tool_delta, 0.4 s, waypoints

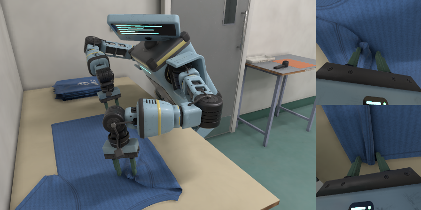R -245 548 1150, 13 99 6, -89 14 -44, 44. L -111 548 651, 13 99 -2, -99 13 8, 44. Base. Camera 572, 0 41 91, 100 0 0

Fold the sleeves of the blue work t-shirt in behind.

R501577487484502503500 L528577489486503500500 B500500500
